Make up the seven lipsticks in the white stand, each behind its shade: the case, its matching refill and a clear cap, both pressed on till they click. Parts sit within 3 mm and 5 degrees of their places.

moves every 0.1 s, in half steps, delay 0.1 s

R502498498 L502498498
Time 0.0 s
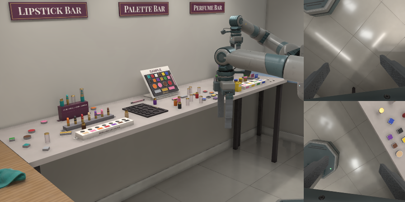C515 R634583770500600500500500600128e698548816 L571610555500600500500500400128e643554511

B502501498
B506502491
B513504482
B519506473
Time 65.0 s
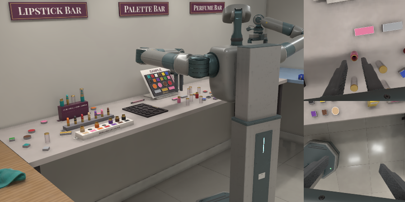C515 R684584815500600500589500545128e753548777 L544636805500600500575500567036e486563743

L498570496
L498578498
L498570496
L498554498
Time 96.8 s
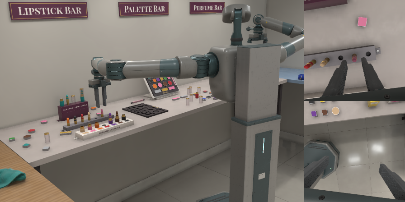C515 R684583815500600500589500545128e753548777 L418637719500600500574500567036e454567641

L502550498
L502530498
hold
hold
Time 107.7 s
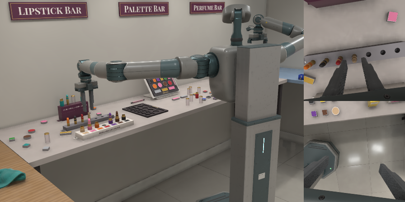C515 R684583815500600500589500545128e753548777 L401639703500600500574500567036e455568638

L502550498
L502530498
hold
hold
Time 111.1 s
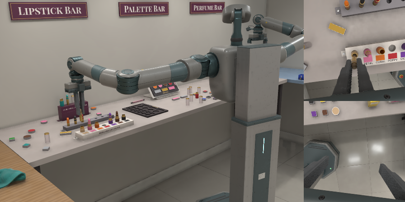C515 R683583815500600500589500545128e753547777 L402626650500600500574500567013e471574603

L504540498
L502540498
L502536500
L502536498
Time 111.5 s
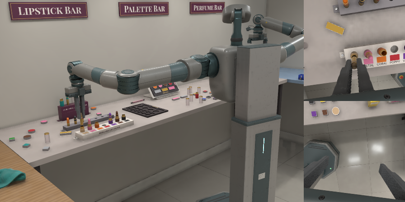C515 R683583814500600500589500545128e753547777 L402632650501600501574499567013e471575603

L502538498
L502540500
L502538498
L502530498e500506500
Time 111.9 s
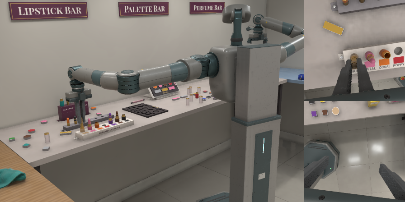C515 R684583814500600500589500545128e753547777 L402639651501600501574499567013e472575602

L502518498e500506500
Le500504500
hold
hold
L502498498500500500510
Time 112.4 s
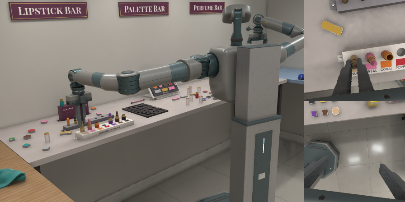C515 R684583815500600500589500545128e753547777 L402642651501600501574499567013e472575602

L502494498500500500506
L502482498
L502470500
L502472500
L502480500
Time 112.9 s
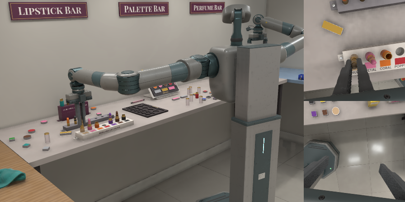C515 R683583814500600500589500545128e753548777 L402639650501600501574499567014e472575602

hold
hold
hold
hold
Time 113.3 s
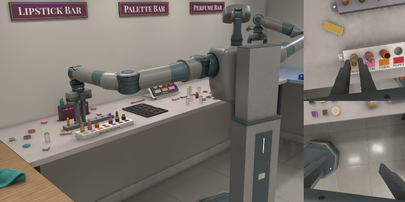C515 R683583815500600500589500545128e753547777 L402638651501600501574499567019e472575602

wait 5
L502498500500500500493
hold
hold
hold
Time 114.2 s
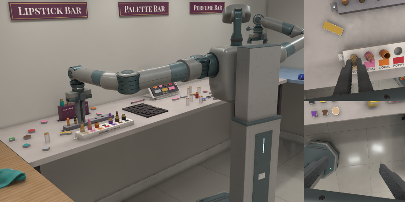C515 R683583815500600500589500545128e753547777 L402638651501600501574499567012e472575602

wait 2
L502504498
L502512498
L502520498
L502524498
L502530498
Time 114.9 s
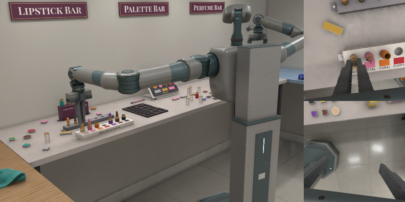C515 R684583815500600500589500545128e753547777 L402639651500600501574499567012e472575602

hold
L500522498
L500508498500500498500
L500502498
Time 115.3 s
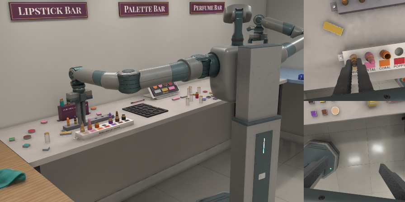C515 R684584815500600500589500545128e753547778 L402639651500600500574500567013e472575602

L500500498e502506498
Le500510502
L502500498
hold
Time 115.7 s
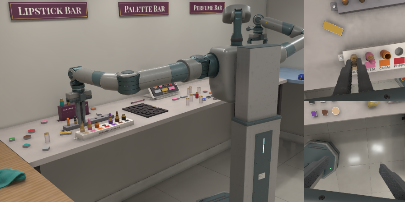C515 R684583815500600500589500545128e753547777 L402639651500600500574500567012e472575602

hold
hold
hold
L502502498500500500523
hold
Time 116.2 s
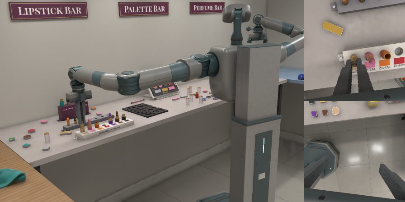C515 R684583815500600500589500545128e753547777 L402639651500600500574499567012e472576602

hold
hold
L502482498
L502454498
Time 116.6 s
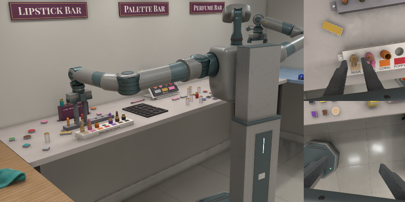C515 R683583815500600500589500545128e753547777 L402639651500600500574499567035e472576602

L504420502
L509388509
L525378525
L548386550
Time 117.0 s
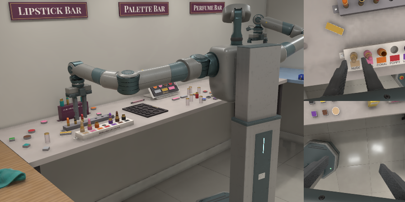C515 R683583814500600500589500545128e753547777 L403630651500600501574499567035e472575603

L572412575e488496519
L590442593
L599466602
L604484605
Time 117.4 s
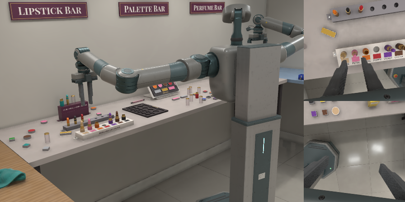C515 R684583814500600500589500545128e753547777 L411615661500600501574500567035e470574605

L608494608
L610498608
L612500608
L614500608
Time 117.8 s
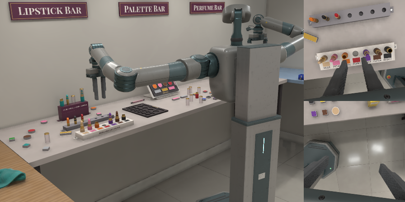C515 R684583815500600500589500545128e753547777 L427613678499600500574501567035e468572608

L614500606
L614500604
L616500605
L617500603
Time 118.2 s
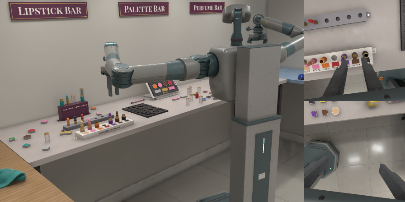C515 R684583815500600500589500545128e753547777 L444613695499600500574501567035e463569616

L619500603e467474591
L619500601e468470601
L619500599e469466607
L619500599e472464615
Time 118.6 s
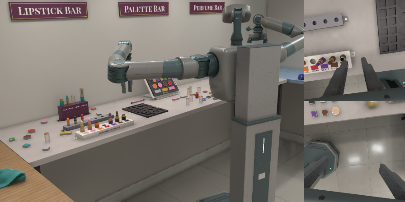C515 R684583815500600500589500545128e753547777 L462613712499600500574500567035e458565630

L619500597e477464626
L619498597e482464633
L620498595e489462640
L620498593
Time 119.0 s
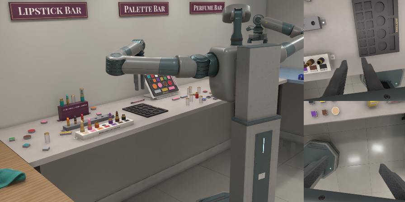C515 R684584815500600500589500545128e753547777 L480613728500600500574500567035e453560649

L622500591
L622500589
L624500589
L624498589e535470659
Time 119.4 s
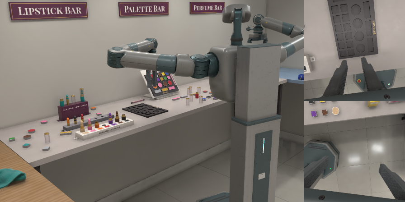C515 R684583815500600500589500545128e753547777 L499613743500600500574500567035e453554673

L624498587e546468657
L625498585
L625498585
L625498583
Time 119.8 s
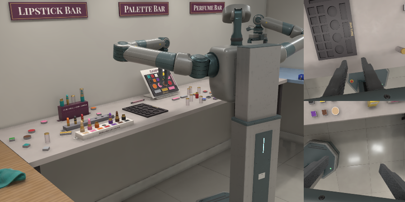C515 R684584815500600500589500545128e753548777 L518613758500600500574500567035e459549698

L627502584
L627508582e587488635
L622524577e591496628
L614546570
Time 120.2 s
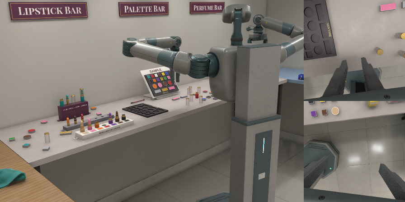C515 R684584815500600500589500545128e753548777 L538613772500600500574500567035e471547721

L598572558
L573594543
L547600528
L525590513
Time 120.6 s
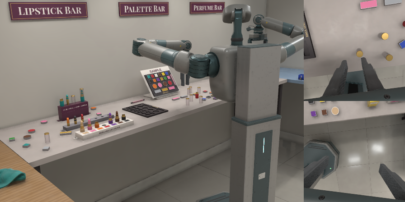C515 R684584815500600500589500545128e753547777 L555623783500600500574501567035e483550737

L511564505
L504538498500500500500
hold
hold
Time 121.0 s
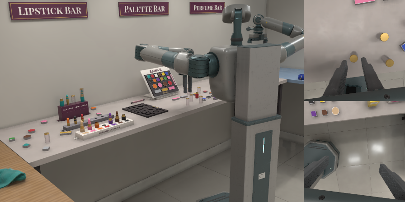C515 R684583815500600500589500545128e753547777 L558635785500600500574500567035e485558741

L498500498
hold
hold
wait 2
L497498496
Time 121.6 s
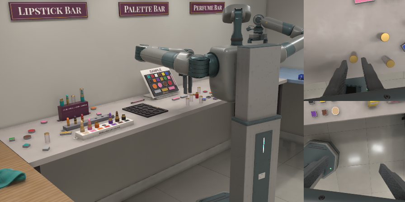C515 R684584815500600500589500545128e753548777 L558636785500600500574500567035e485558742

hold
hold
hold
hold
L498518496
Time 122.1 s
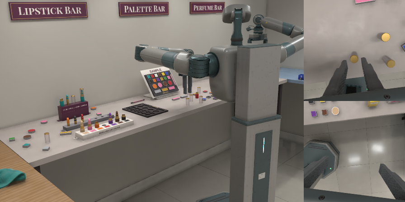C515 R684584815500600500589500545128e753548777 L557635785500600500574500567035e485558741

L498540496
L499562494
L498570496
L500562496
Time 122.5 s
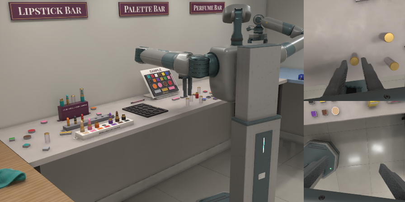C515 R684584815500600500589500545128e753548777 L557642784500600499574501567035e485561742

L500548496
L500528496
hold
hold
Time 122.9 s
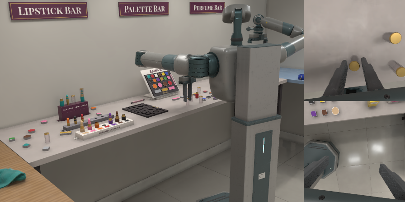C515 R684584815500600500589500545128e753548777 L557649784500600499574501567035e485567742

hold
hold
L498498498500500500465
hold
hold
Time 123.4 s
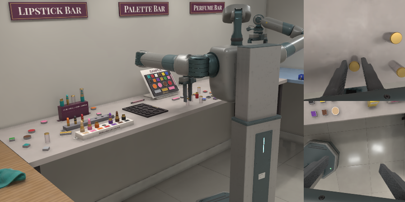C515 R684584815500600500589500545128e753548777 L557650784500600499574500567033e485568742

hold
L498494498
L498472496
L497442496502500500500e498460496
L487406490e490436485
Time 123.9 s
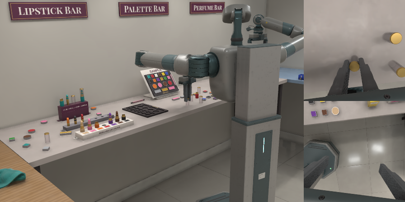C515 R684584815500600500589500545128e753548777 L557649784500600499574501567024e485567742

L474382483
L450382466
L426394449502500502500
L403424434
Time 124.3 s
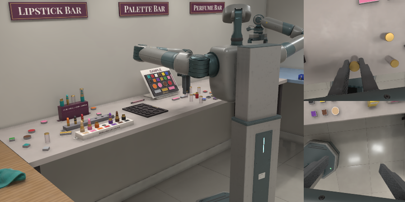C515 R684584815500600500589500545128e753547777 L554633782500600501574500567024e482556738

L388450422
L379474417e418490375
L378488413500500502500
L376496411
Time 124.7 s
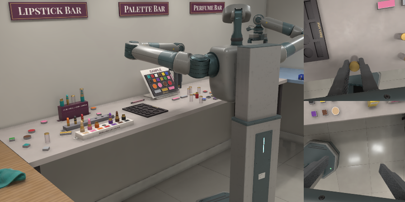C515 R684584815500600500589500545128e753548777 L538623771499600502574500567024e469551721

L378498411502500502500
L378500409502500502500
L378498409502500502500
L378498407e459520338
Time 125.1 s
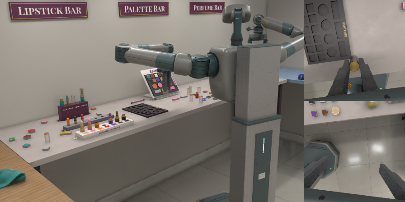C515 R684584815500600500589500545128e753548777 L518623758498600503574499567023e458554697

L378498407502500502500e471520337
L380500405
L383500403502500504500
L383498403
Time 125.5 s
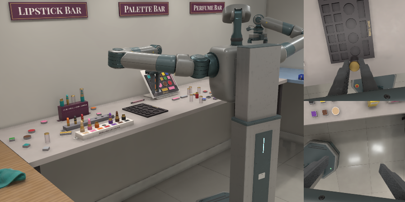C515 R684583815500600500589500545128e753548777 L499623743498600504574499567023e453557671

L383498403
L385498402
L385500400502500502500
L385500400
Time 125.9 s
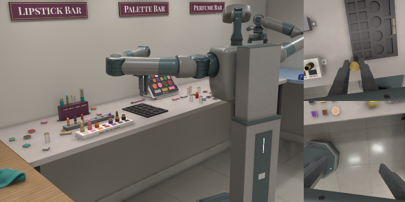C515 R684583815500600500589500545128e753548777 L481623728497600504575500567023e454563646

L387498398502500504500
L387498398
L390498396502500504500
L390498396e546528405
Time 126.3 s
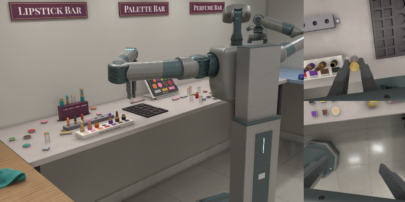C515 R684583814500600500589500545128e753548777 L463623712496600506575499566023e459568625

L390498394e546532415
L392498394502498502500
L394500395
L394500393502500504500
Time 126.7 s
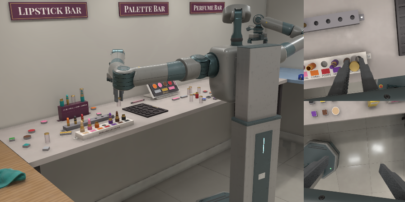C515 R684583815500600500589500545128e753547777 L446622696495600507575499567023e467572610

L394500391
L396498391e532514455
L396498389e526514465
L398498389502498504500e521512472
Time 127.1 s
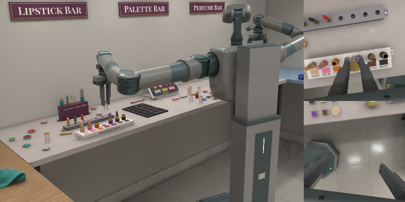C515 R684583815500600500589500545128e753547777 L429623679494600508575499566023e473575601

L398498391e517512480
L404500394
L411502401
L427506417
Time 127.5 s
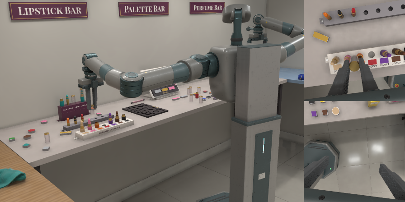C515 R684583814500600500589500545128e753547777 L413623662493599509574499567023e476577597

L445510437500500504500
L468508462
hold
hold
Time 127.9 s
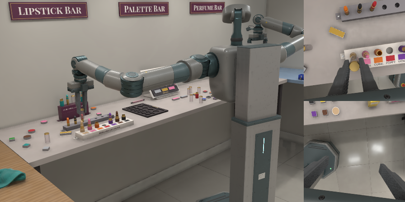C515 R683583814500600500589500545128e753547777 L403625650492599509574500567023e476577597

L500498498
hold
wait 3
L504496500
hold
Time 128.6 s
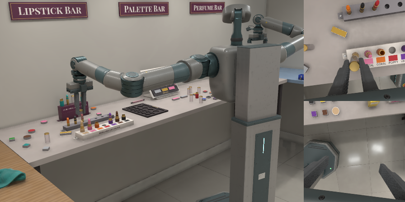C515 R683583815500600500589500545128e753547777 L402625649492599509574500567023e476577597

hold
L504498500
hold
hold
hold
